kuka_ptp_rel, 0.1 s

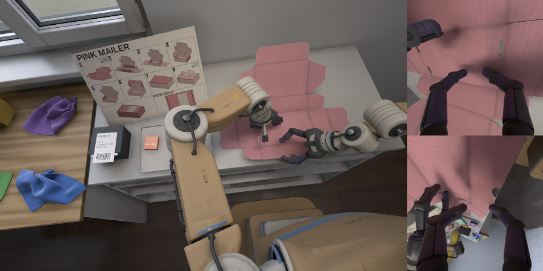R joints 69 17 -85 110 -55 -33 -21, 354 41 814, 25 57 -79, -95 1 -30, 42, tips 0 -24 146, 0 35 149. L joints 87 17 -102 82 -54 -2 61, 458 69 786, 14 -34 -93, 8 94 -33, 28, tips 0 22 146, 0 -23 146. Torso joints 438. Base. Camera 108 282 1559, 40 4 -91, -9 -99 -8

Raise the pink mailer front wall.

R: PTP_REL {A1 0.59, A2 -0.10, A3 0.34, A4 0.08, A5 -0.68, A6 0.43, A7 0.70}
R: GRIP(10.0)
R: SET_index({index_x 0.0, index_y -2.2, index_z -0.9})
L: GRIP(47.6)
